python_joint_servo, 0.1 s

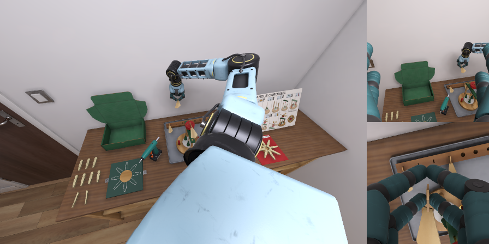R joints 9 93 -26 88 -104 67 -25, 413 -620 305, 12 -29 -95, -88 -47 3, 0, tips 19 -7 130, 19 5 131, -19 8 131, -19 -8 131. L joints 72 43 2 124 -79 79 -72, 349 135 830, 47 -88 -7, -88 -47 -1, 112, tips 19 66 131, 19 -66 131, -19 -66 131, -19 66 131. Torso joints 902. Base. Head -63 49. Camera 89 -70 799, 30 -58 -76, -89 -46 0
right.servo_j([0.165, 1.629, -0.449, 1.541, -1.814, 1.164, -0.445])
right.gripper.move(0.000)
right.move_thumb(0.019, -0.007, 0.130)
right.move_index(0.019, 0.005, 0.131)
right.move_middle(-0.019, 0.008, 0.131)
right.move_ring(-0.019, -0.008, 0.131)
left.servo_j([1.262, 0.756, 0.030, 2.169, -1.381, 1.384, -1.256])
left.gripper.move(0.112)
left.move_thumb(0.019, 0.066, 0.131)
left.move_index(0.019, -0.066, 0.131)
left.move_middle(-0.019, -0.066, 0.131)
left.move_ring(-0.019, 0.066, 0.131)
torso.move(0.902)
base.move(0.000, 0.000, 0.000)
head.move(-1.091, 0.858)

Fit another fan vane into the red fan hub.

right.servo_j([0.167, 1.676, -0.455, 1.544, -1.729, 1.284, -0.292])
right.move_thumb(0.019, -0.006, 0.130)
right.move_index(0.019, 0.002, 0.129)
right.move_middle(-0.019, 0.003, 0.129)
right.move_ring(-0.019, -0.003, 0.129)
left.servo_j([1.263, 0.756, 0.029, 2.168, -1.381, 1.385, -1.256])
